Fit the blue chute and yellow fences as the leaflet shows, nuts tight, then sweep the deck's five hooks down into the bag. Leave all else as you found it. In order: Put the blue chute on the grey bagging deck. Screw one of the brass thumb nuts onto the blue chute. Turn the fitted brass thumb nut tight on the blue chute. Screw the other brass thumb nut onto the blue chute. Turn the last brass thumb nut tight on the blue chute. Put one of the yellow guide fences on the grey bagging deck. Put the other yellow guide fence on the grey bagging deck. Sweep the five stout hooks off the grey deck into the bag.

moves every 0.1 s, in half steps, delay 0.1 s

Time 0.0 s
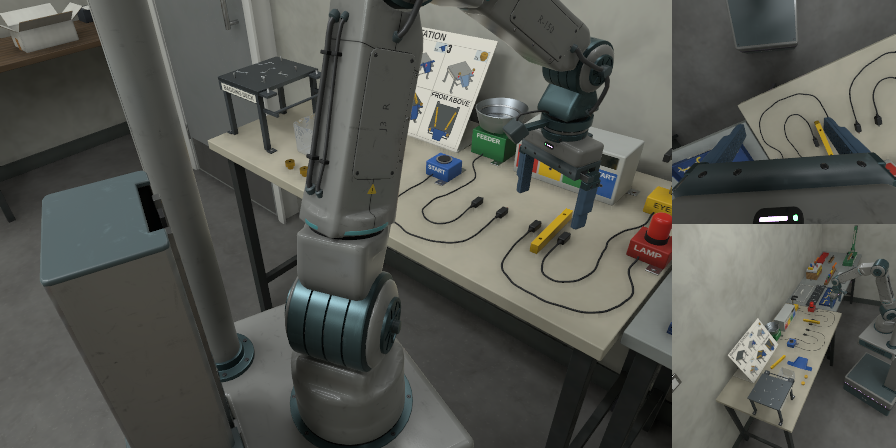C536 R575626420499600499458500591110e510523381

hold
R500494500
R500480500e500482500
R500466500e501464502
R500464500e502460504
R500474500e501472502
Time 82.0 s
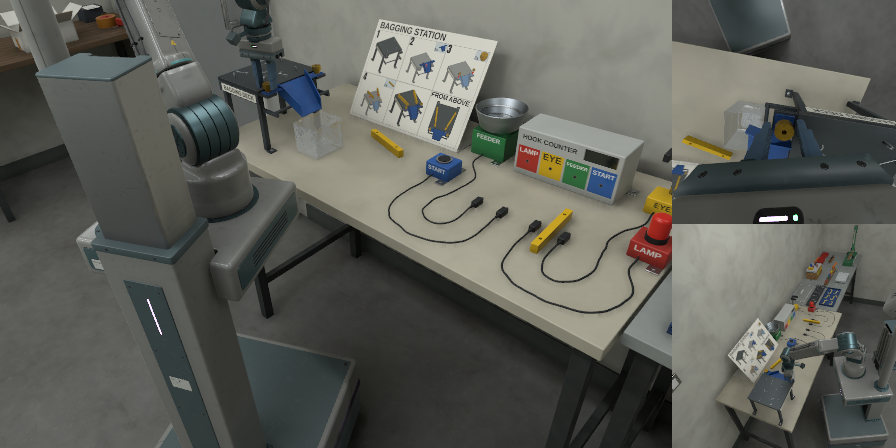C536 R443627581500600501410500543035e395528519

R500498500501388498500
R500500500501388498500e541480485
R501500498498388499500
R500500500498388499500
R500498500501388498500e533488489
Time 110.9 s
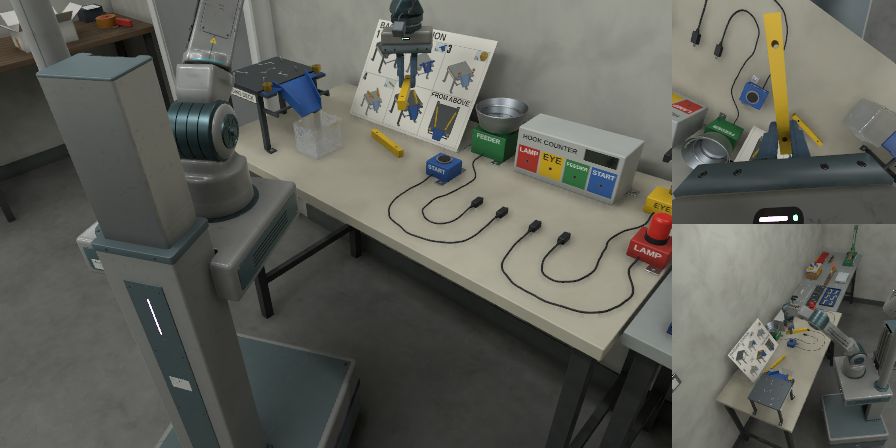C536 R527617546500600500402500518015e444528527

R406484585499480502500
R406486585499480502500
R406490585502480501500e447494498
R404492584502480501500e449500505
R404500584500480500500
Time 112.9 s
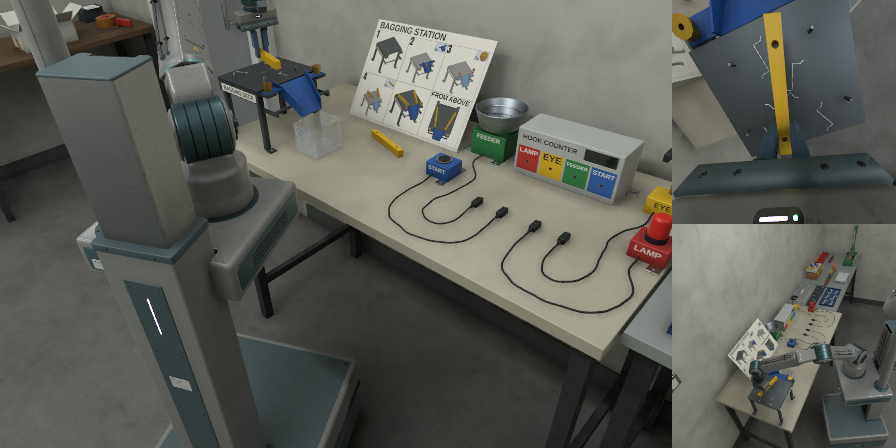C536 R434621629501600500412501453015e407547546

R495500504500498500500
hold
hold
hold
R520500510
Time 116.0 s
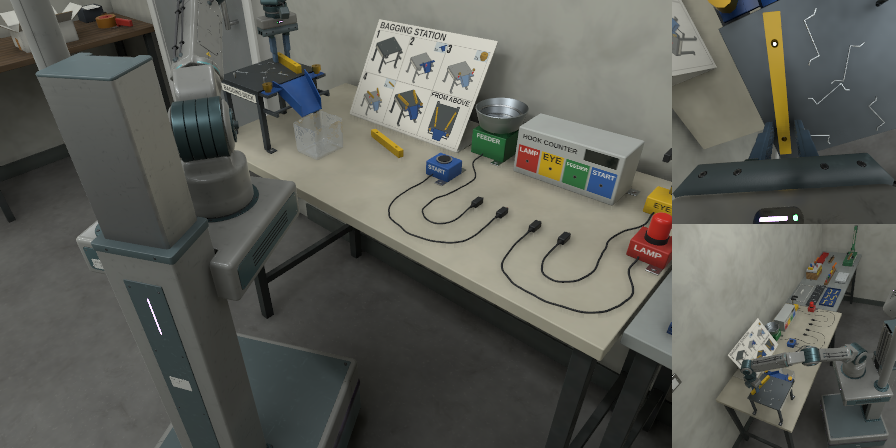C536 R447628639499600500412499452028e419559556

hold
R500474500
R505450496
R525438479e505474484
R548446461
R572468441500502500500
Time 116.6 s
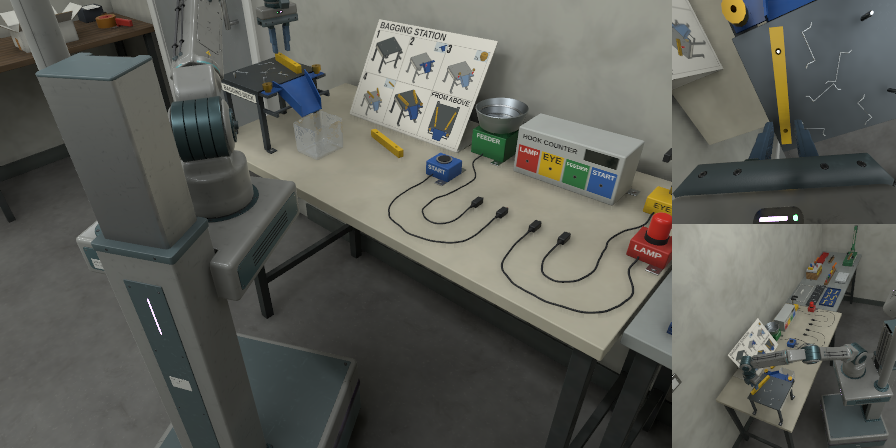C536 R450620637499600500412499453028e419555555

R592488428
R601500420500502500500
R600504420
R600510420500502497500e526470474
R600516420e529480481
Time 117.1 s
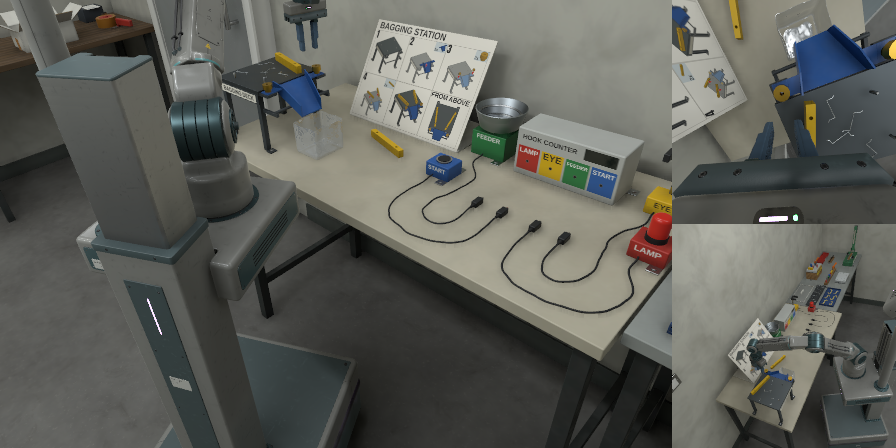C536 R476616616499600500411499454028e427541544

R598524423500502500500e536486484
R598530423500504500503
R597538425
R594544425
R591550425498502499500
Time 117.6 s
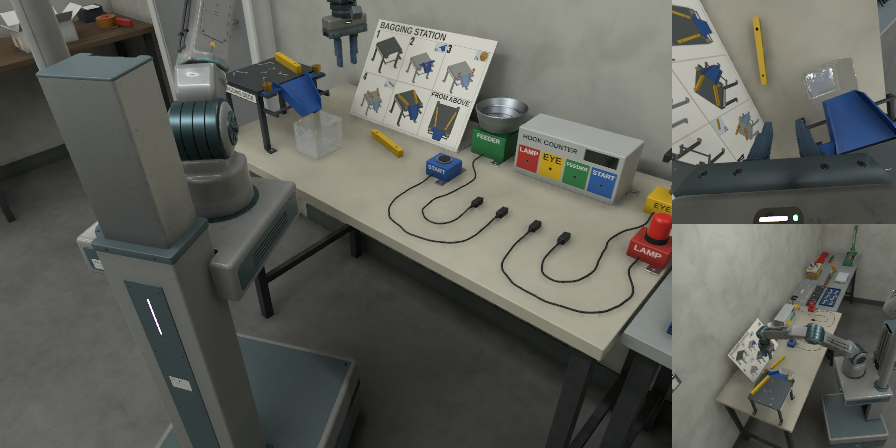C536 R502624595500600500410500456031e439539541

R588558430500502497503e550518506
R574578443501502498500e548530515
R556598457
R533608475
R515604489
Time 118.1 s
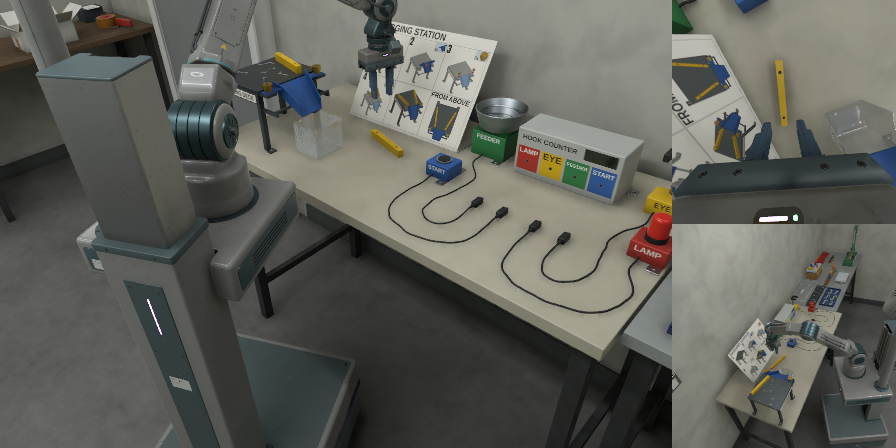C536 R520642581500600501410500457034e450545543

R504580498
R501552498
R500526500
R500514500e497512510
Re495506506
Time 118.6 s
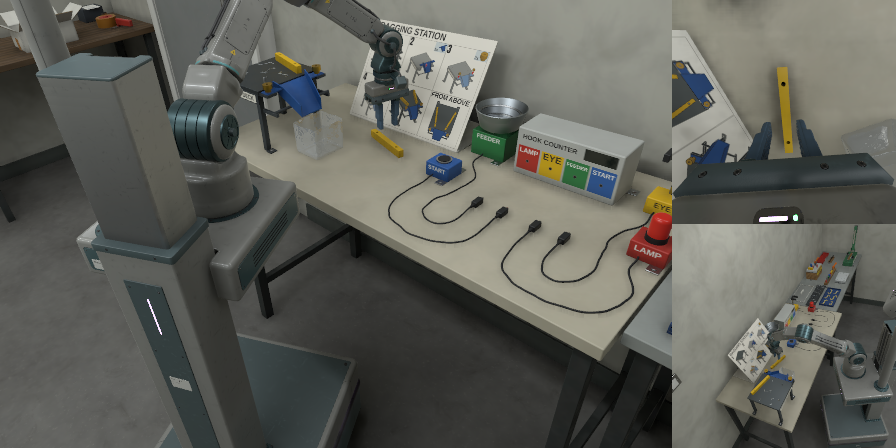C536 R522661579500600501410500457034e456553548

hold
hold
hold
R497518500
R494538498497502500500
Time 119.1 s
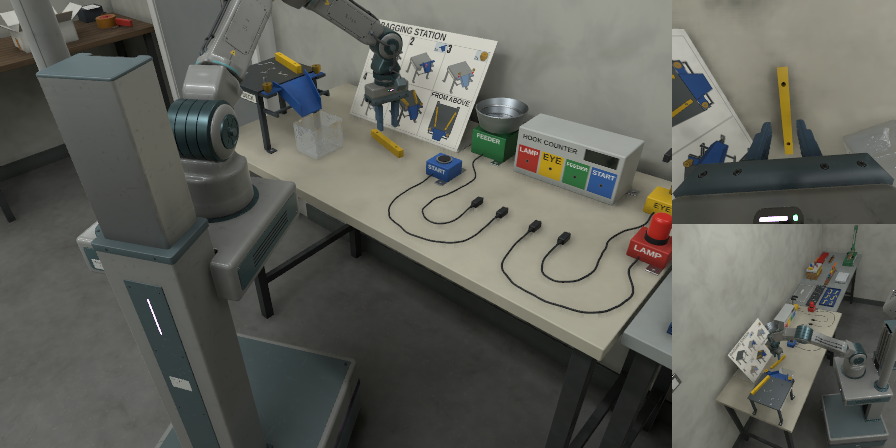C536 R522662579500600501410501457034e456553548

R495548496
R498544499
R498538499
R500530500
R500518500
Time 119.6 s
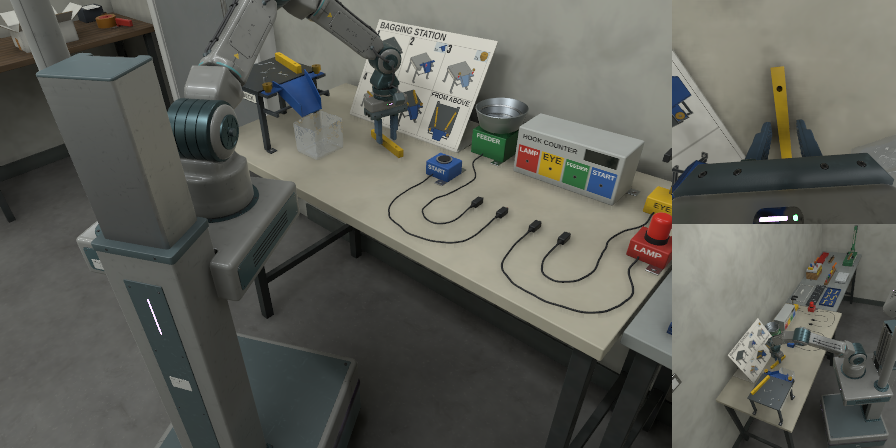C536 R521672579500600499409500458034e458559551

hold
hold
R500498500500500500466
hold
hold
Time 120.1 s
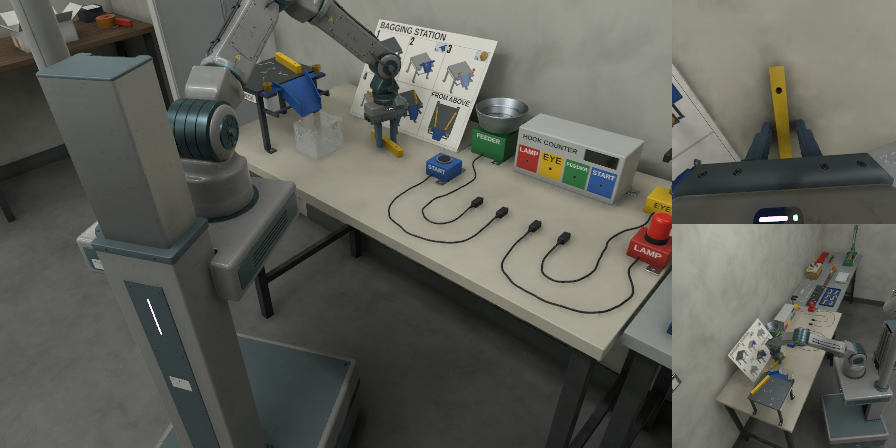C536 R521675579500600499409500458029e459560551

hold
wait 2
R500478500
R500452500
R498422499e477460484
R500400500e471452479
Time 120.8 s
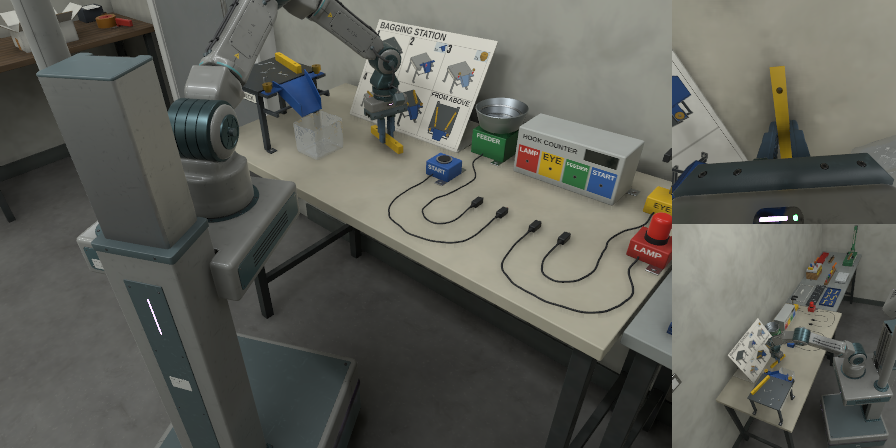C536 R521668579500600499409500458015e456555549

R496386502e470446473
R490382503500498500500e469446468
R476386510500494500500e465448467
R461392516500492500500e459452468
R441402526500490500500e452454470
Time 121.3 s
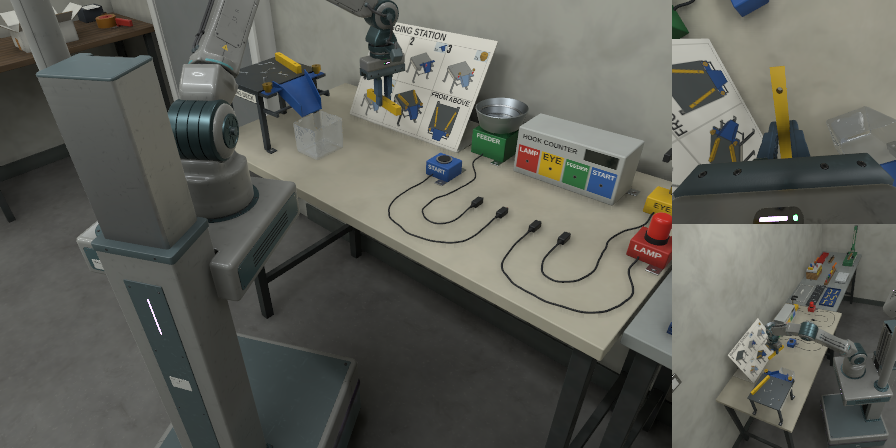C536 R519641580500600500410500456015e449543542

R425416535500486500500e448460472
R412434540500482500500e446466476
R404448544499480502500e446474478
R397460546499480502500e449480482
R393468548500480500500e450484483
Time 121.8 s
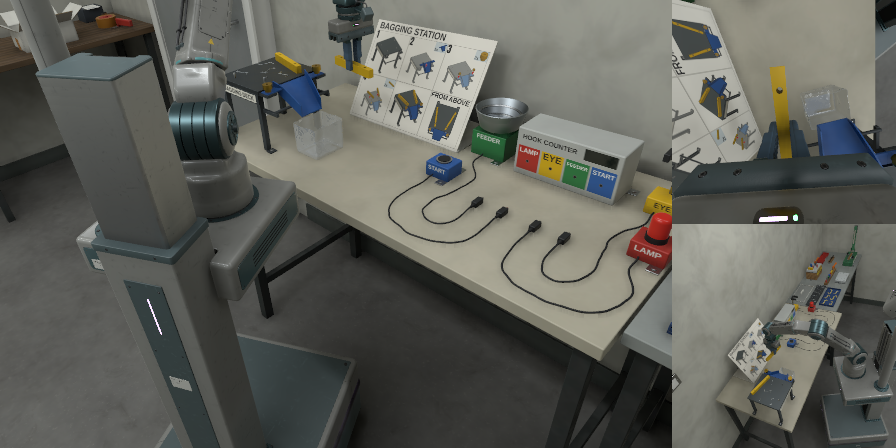C536 R498620589500600500417500444015e434533535

R390478549502480501500e452488487
R392486550502478501500e456494493
R392496550500478500500e458500499
R392506550500478500500e459506505
R390514549500480500500e460512511
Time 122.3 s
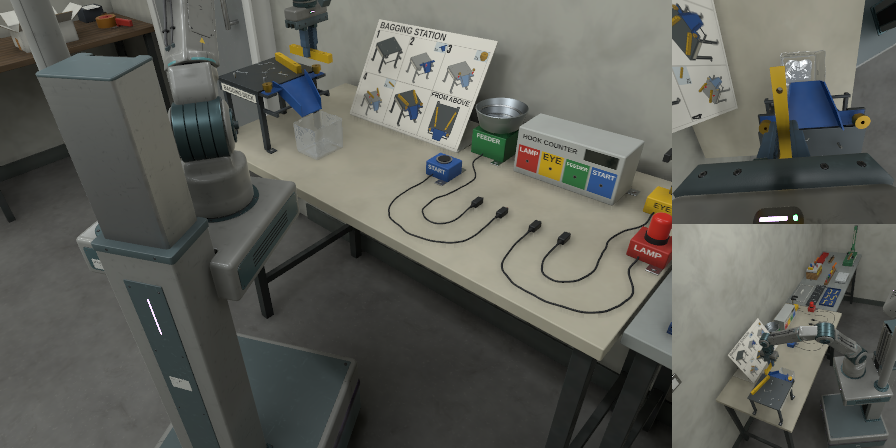C536 R466615603500600500431500428015e419531533

R393518548502480501500e462516512
R400520546502480501500e465518514
R412518540500482500500e469518515
R434512529500488500500e478516514
R457508518502492501500e486510509
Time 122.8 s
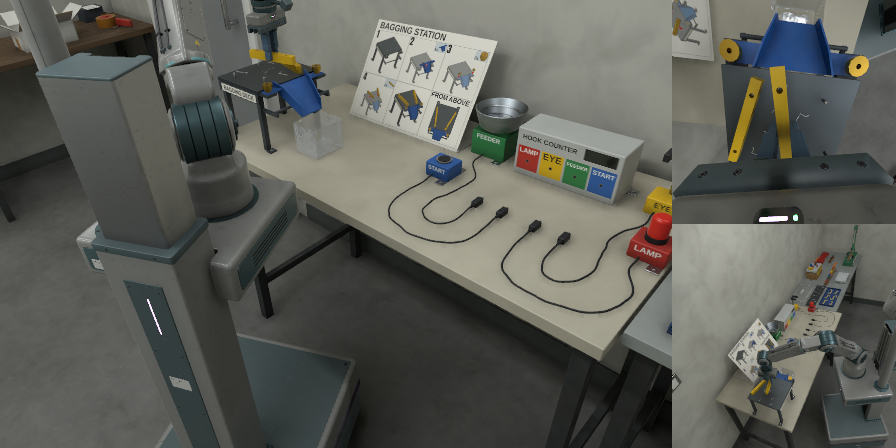C536 R440619615501600500445500417015e411535536

R479502509
R489500505500498500500
R496500502500498500500
hold
hold
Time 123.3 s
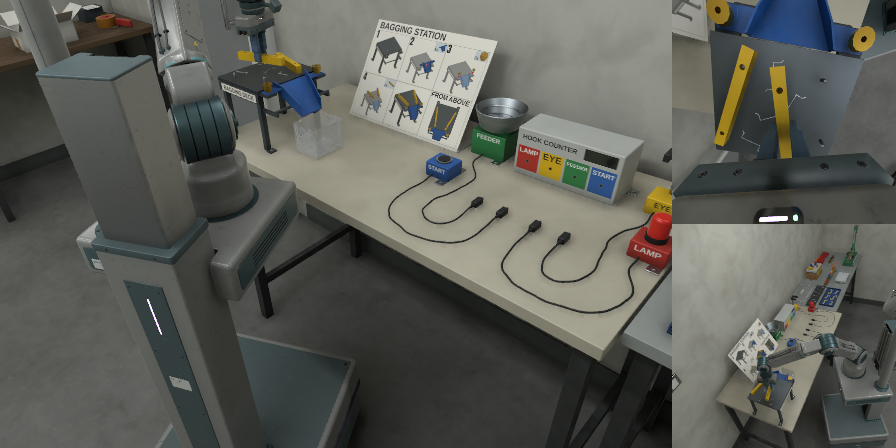C536 R435620617500600501448501415015e409536537

R500500500
R498500499
R490500483
R479500465
R469500448
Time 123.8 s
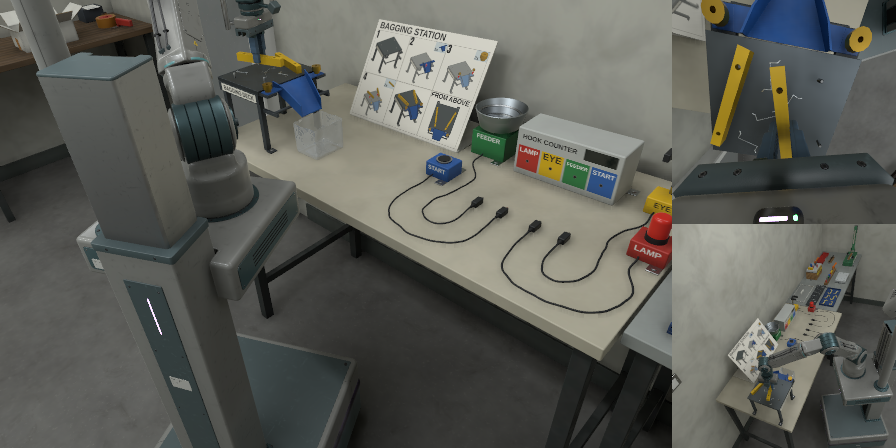C536 R433620614500600501448501415015e408534534

R465502442497500500500
R474508454
R484516471
R494512488
R498504496
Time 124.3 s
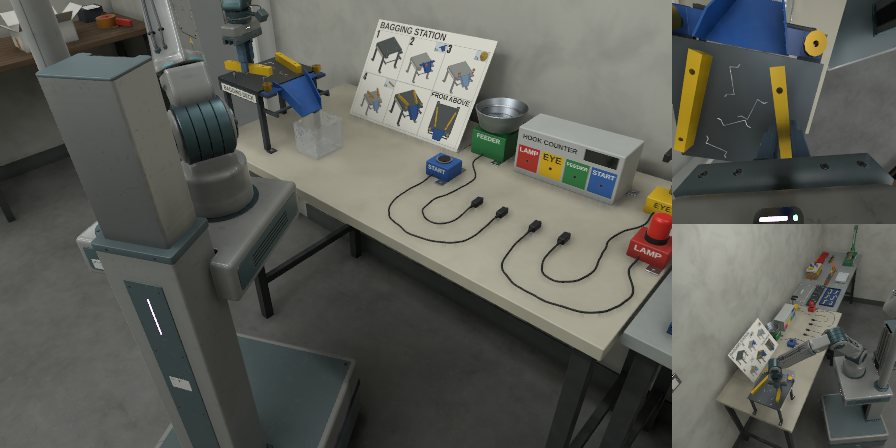C536 R427623604500600500448500415015e406529526

hold
hold
R500504500
R500508500501500498500
R500512500
R500512500
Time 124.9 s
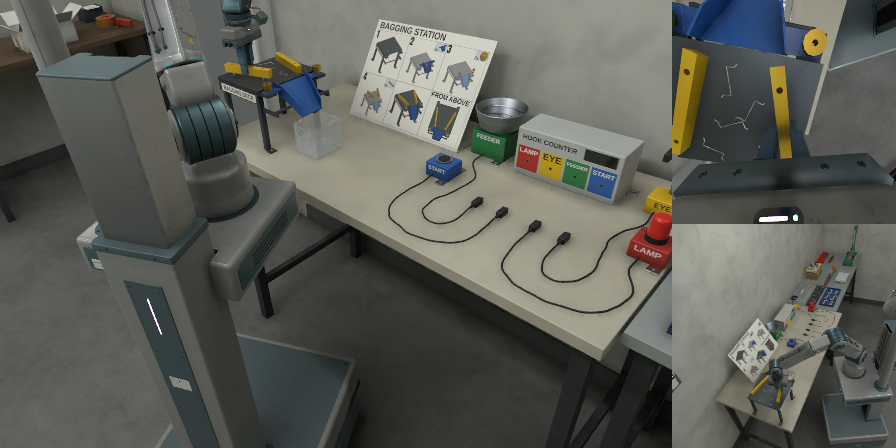C536 R427624604501600500448500415015e406529526

R500514500
R500514500
R500514500e494506505
R500512500e494506505
R500508500e496504502
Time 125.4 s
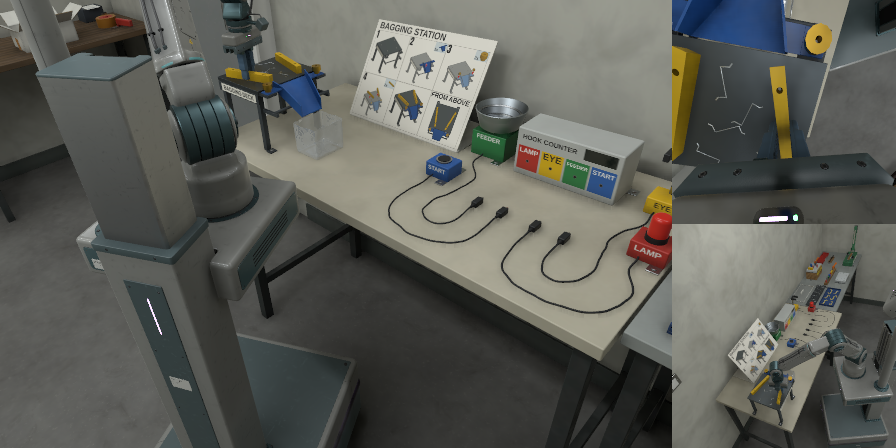C536 R427628604501600500448500415015e405530528

Re499500502
hold
hold
R500500500
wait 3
R500500500500500500513
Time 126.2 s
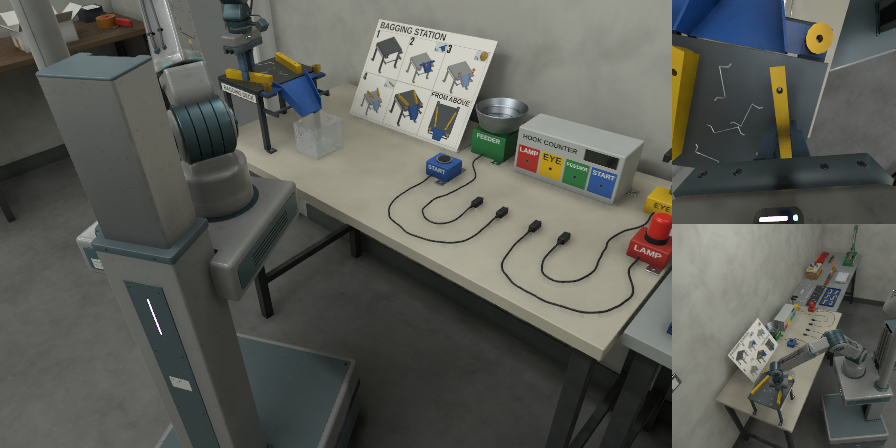C536 R427628604501600500448500415015e405530528

hold
hold
hold
R500478500
R500458503502502501500
R504456522502510501500
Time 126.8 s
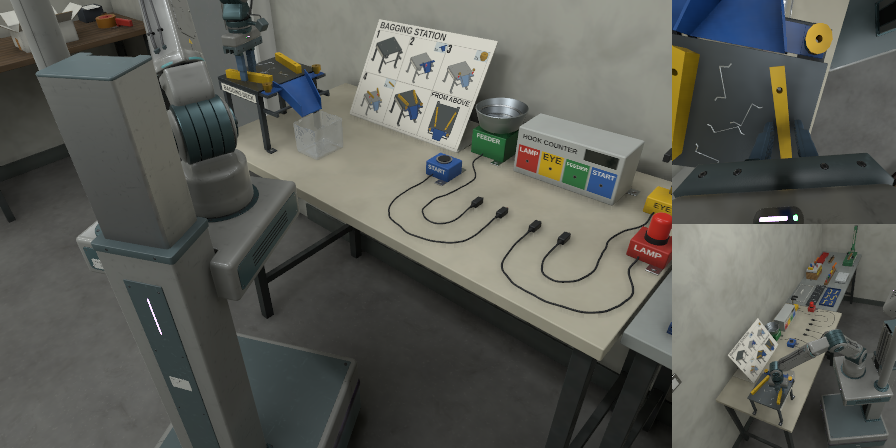C536 R427625604501600500447500415028e405529526

R505468548500520503495
R506486584500532503500
R510496606500542503495
R511500617502546504500e509588593
R512502620502548504500
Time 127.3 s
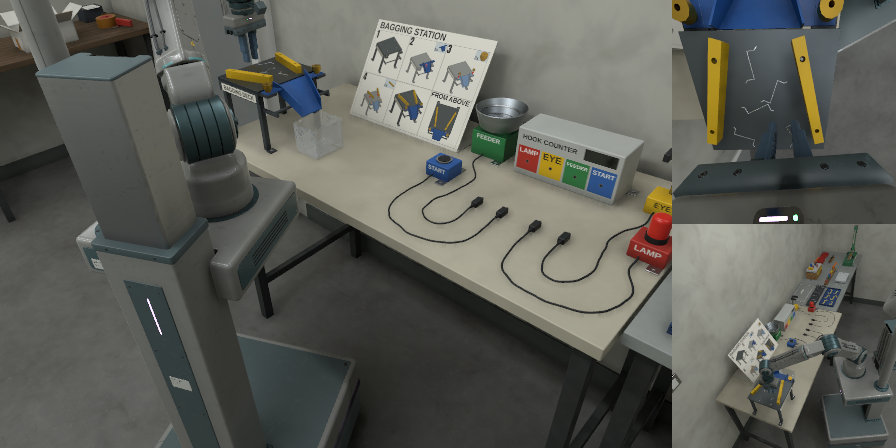C536 R429620620499600501430500429019e406538538

R508504607503542502500
R508512587503534502500
R504530552503522502500
R502546521502510501497
R499542504
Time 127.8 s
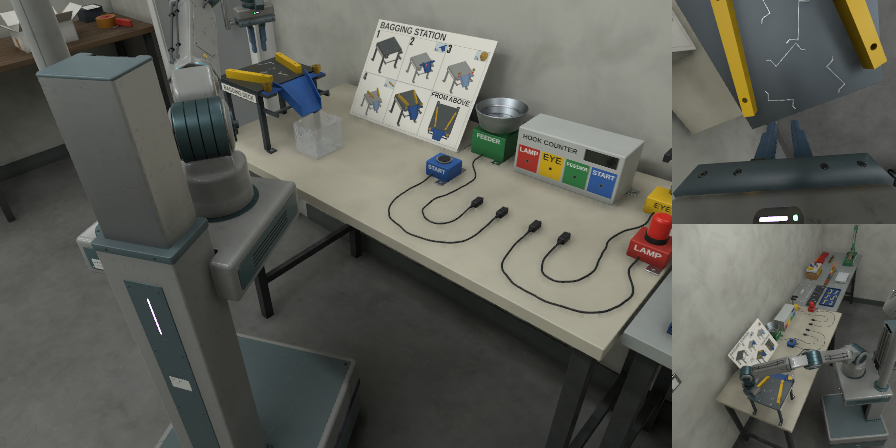C536 R431623645498600503410499457019e414561557

R501528498
R509514481
R515504459501498498500
R521502441500498500500
R524502433500498500500e479444460
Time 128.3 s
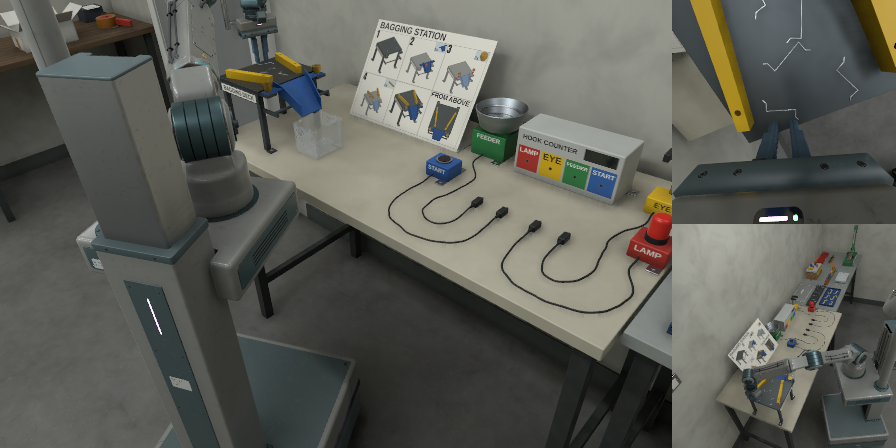C536 R432629642498600503410500457016e411558555

R526502434500496500500e482448460
R526502434498494499500
R528504434498492499500
R530504435498488499500
R532504436498486499500
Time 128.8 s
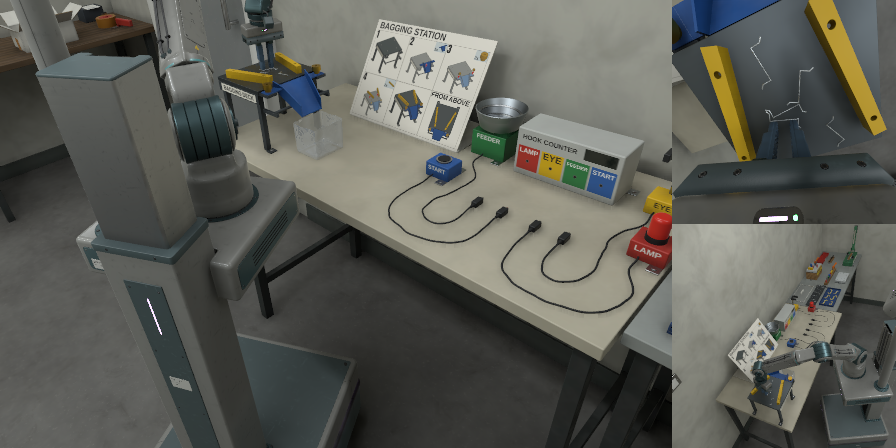C536 R439629623498600504412500452016e409542543

R531504441500484500500
R531504444500482500500
R532504449500482500500
R529504460500482500500
R528504466498484499500e509486487
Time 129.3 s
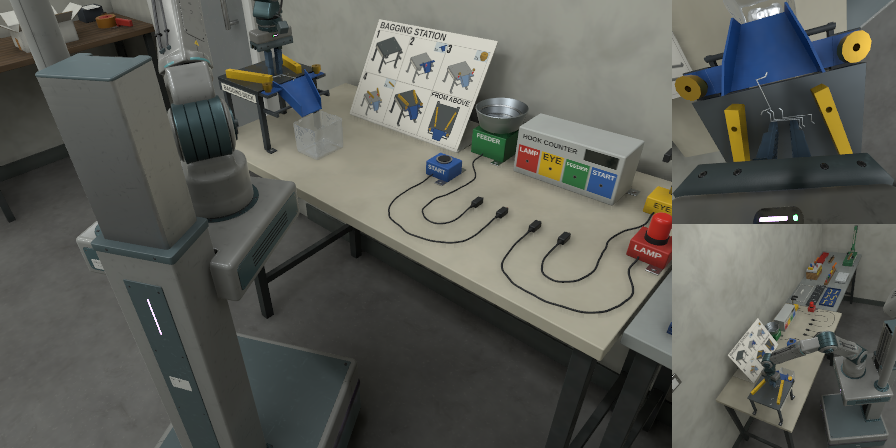C536 R446629609497600504420500440016e412534536

R527504470498484499500e508490489
R523504475500486500500e513488489
R529504474500488500500e515488489
R536504472500490500500e514490491
R530504475501492498500e514492491
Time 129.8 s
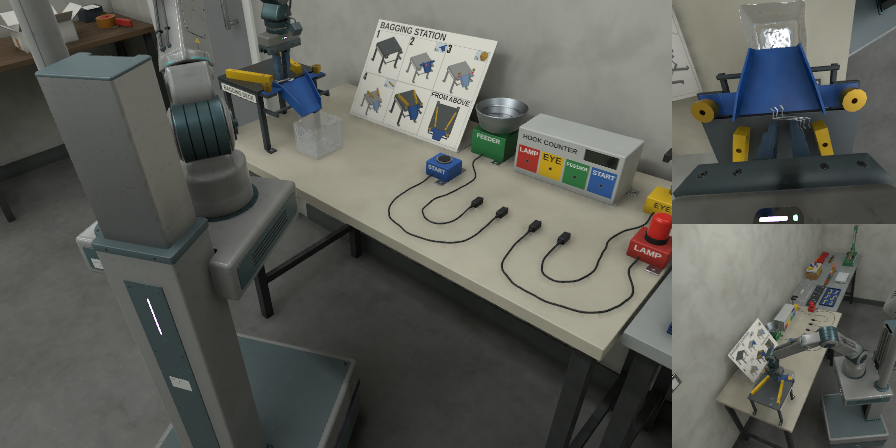C536 R453629601497600503429499430016e416530532

R529502477500494497500e514492491
R527488480498494499500e511492488
R516470492e505490486
R493448510500500500500e496488485
R477436525500504500500
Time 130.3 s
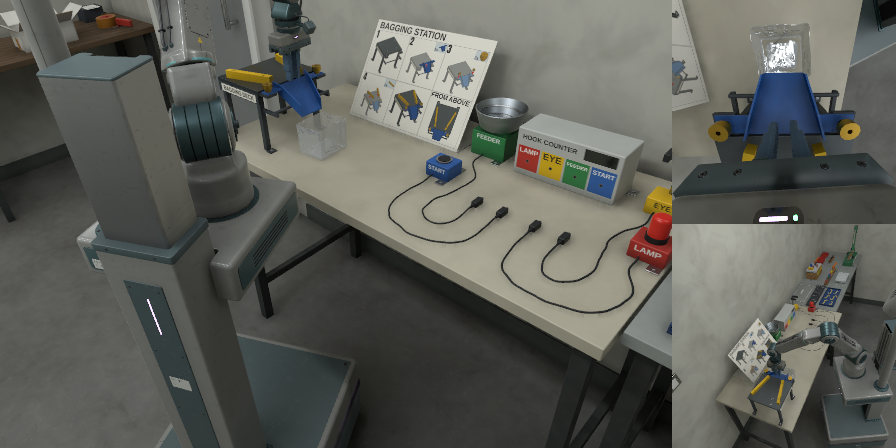C536 R459625596497600502433499426016e419527527

R461442543500508500500
R450454555500510500500
R452468549500508500500
R465478534500506500500
R483488517
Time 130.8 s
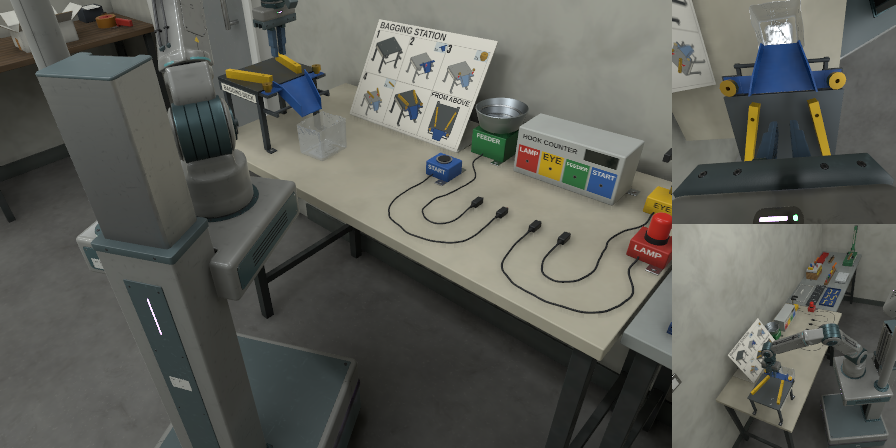C536 R449613607497600503428500430016e415528529

R494496508
hold
hold
R479506509500496500500
R453510520500492500497
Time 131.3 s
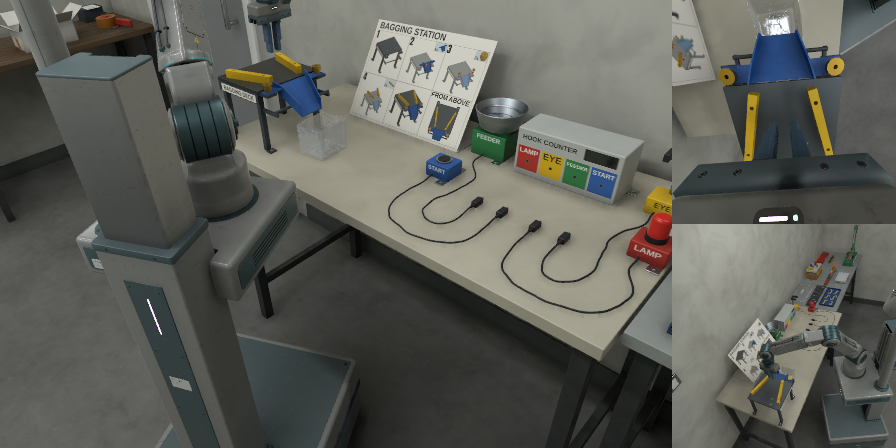C536 R446612609497600503428500431016e414530530

R425516532500486500500e468518514
R405518539500480500500e461524519
R391522544500478500500e459530522
R390522546500478500497e461534526
R402524543500480500500
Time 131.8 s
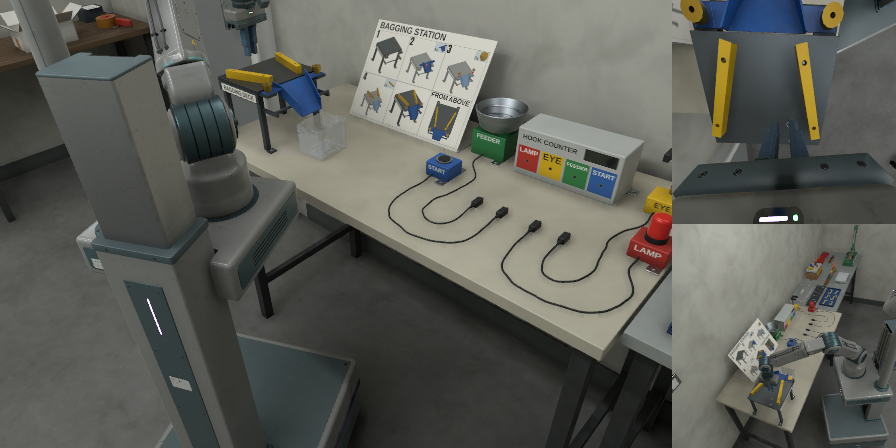C536 R426616618497600502438500422013e406534534

R420528536502484501500
R453540520502490501500
R481548509
R496544502
R504530498
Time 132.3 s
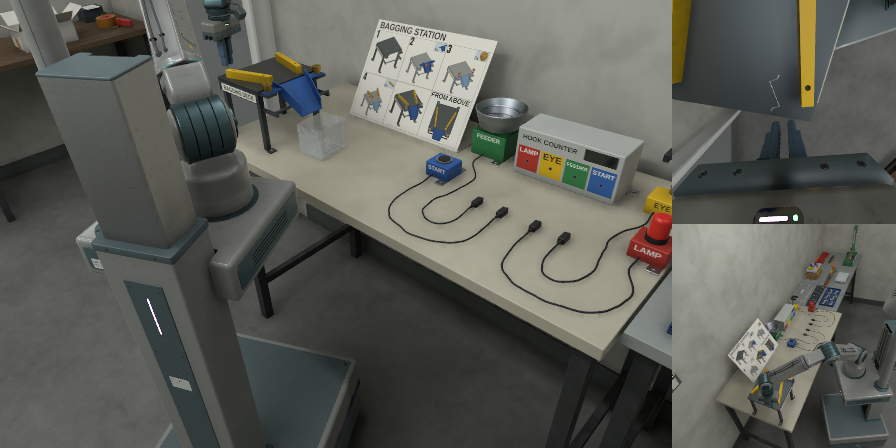C536 R409627625497600502448500415010e400543541

R521514488
R540504479
R557500472e514482488
R564500470
R564502470
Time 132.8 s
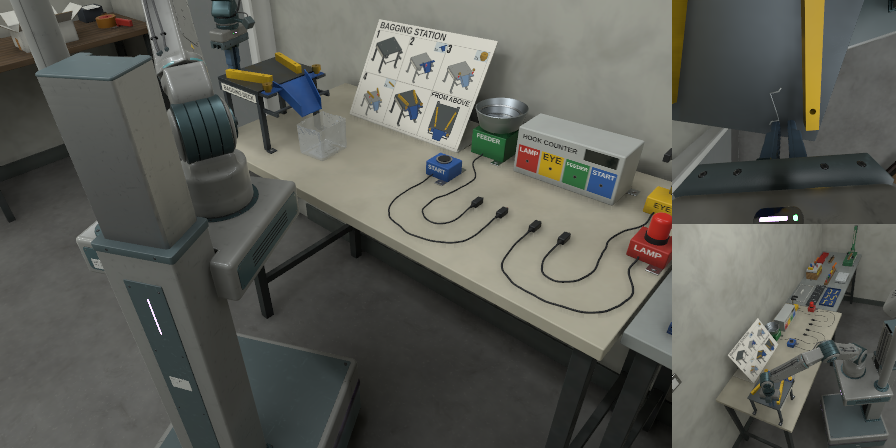C536 R417629621496600502448500415010e403539538

R565502468
R565502468500502497500
R565502468
R562502469
R565502468
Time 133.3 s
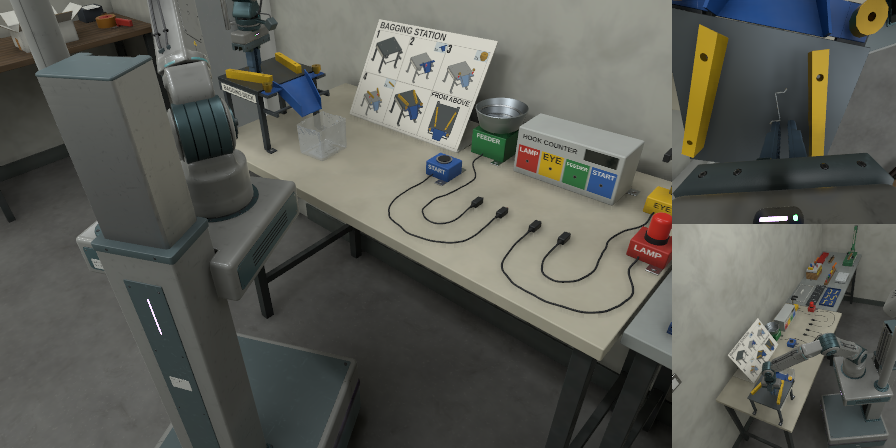C536 R432629614497600502447500415010e409535536

R561502470e520490493
R554502473e516492495
R546502477
R541502481
R537502483
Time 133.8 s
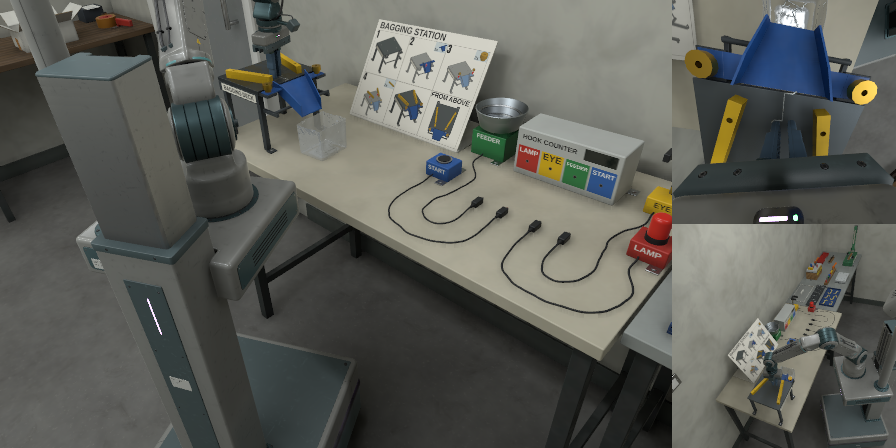C536 R448629606497600502447500415010e416531533

R537502483
R537502480
R537502480
R536502481
R535498483
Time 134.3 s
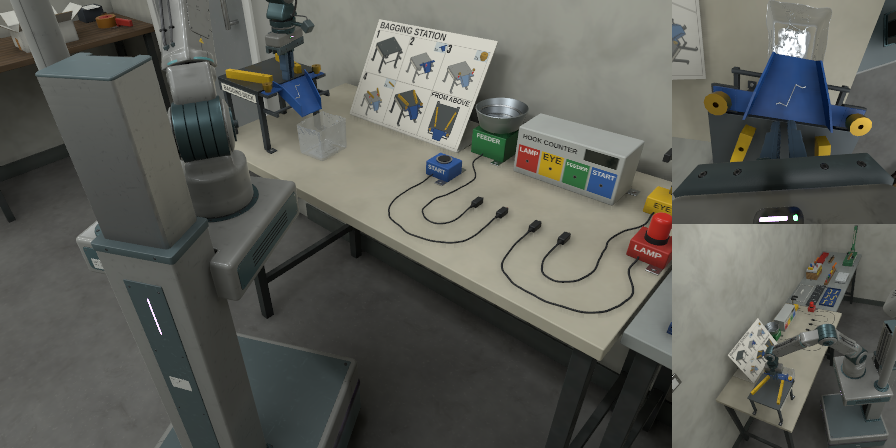C536 R457629601497600502447500415010e420530532

R525486486
R512468494500502500500
R493448507500506500500e489492487
R476438520500512500500
R453444535500522500500
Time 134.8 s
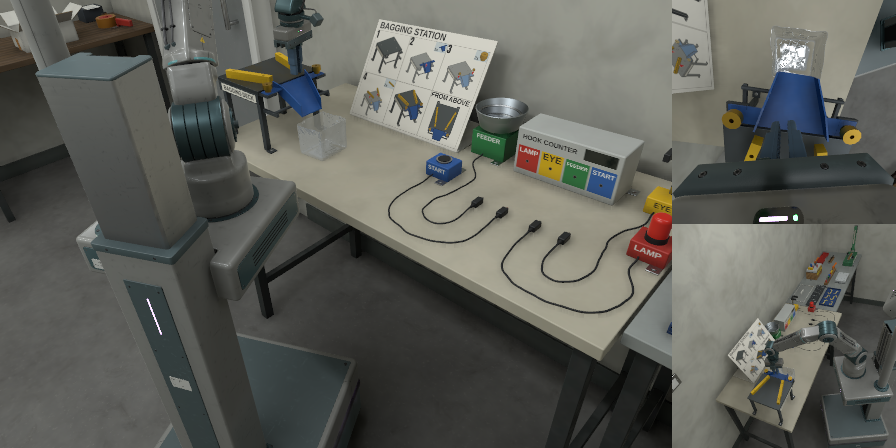C536 R460622599497600502444500417010e420528528

R437454543500530500500
R441468541500528500500
R456478530499522502500
R479488515
R494496505
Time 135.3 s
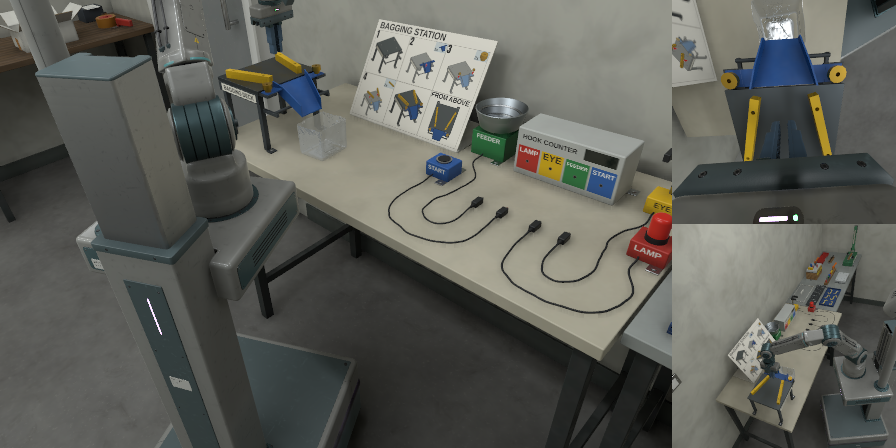C536 R448612608498600502428500430010e415529529

hold
hold
R490484490500500500529
R480466480500500500540
R469446468501500498540e486472455
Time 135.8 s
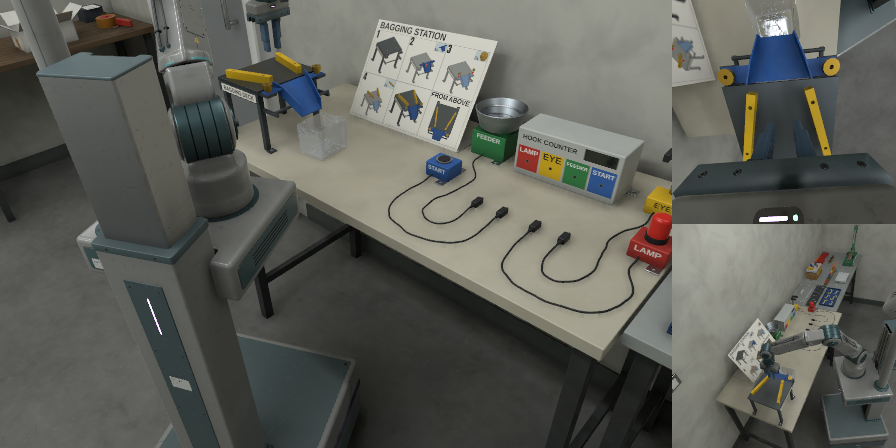C536 R445609608497600502427500431040e414529529

R466440465500502500540
R468448469500500500540
R478464479500500500520
R488482489
R495494496
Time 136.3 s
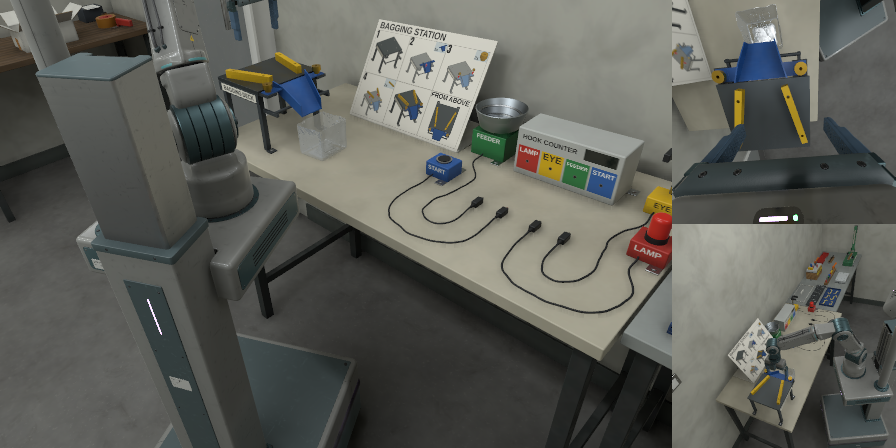C536 R438597600498600503427500432110e412521516

hold
hold
hold
hold
hold
